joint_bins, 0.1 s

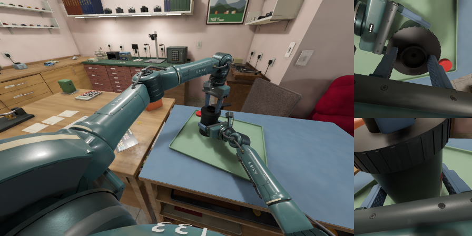R joints 48 -10 -46 57 -123 26 -30, 614 208 923, 52 81 -26, 84 -54 0, 87. L joints 96 23 -86 52 -90 99 -169, 610 202 1022, 0 1 -100, 33 95 1, 55. Torso joints 376. Base. Camera 101 51 1320, 66 47 -58, 58 -82 0

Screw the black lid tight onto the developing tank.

128 128 128 128 128 128 128 183 128 128 128 127 128 129 147 128 128 128 128 128
